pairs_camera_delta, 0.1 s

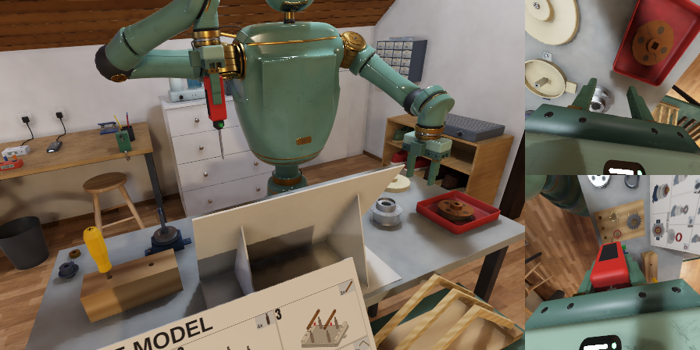R -121 -195 748, 7 90 42, 38 37 -85, 42. L 452 5 849, 7 90 42, 49 34 -80, 55. Base. Camera 516, -6 -90 -43

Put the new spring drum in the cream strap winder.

R: position x=+0 y=-1 z=+0 grip=-10 | L: position x=-55 y=-2 z=+13 rotation rx=+0.0 ry=-3.4 rz=-1.1 | base forward=+0 left=+0 turn_left=+0.0
